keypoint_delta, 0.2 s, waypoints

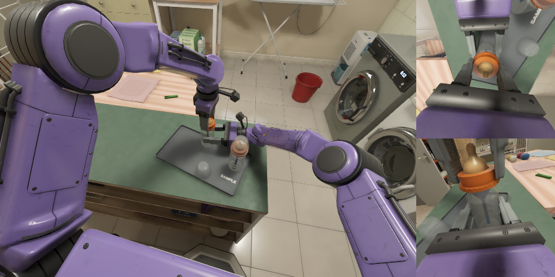R -4 551 453, -98 14 15, 15 0 99, 55. L -2 478 452, 0 100 0, -36 0 -93, 52. Base. Camera 619, 0 79 61, 100 0 0

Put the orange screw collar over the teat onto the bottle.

R500499501501502504498502493 L499501501470501530532501468 B500500500
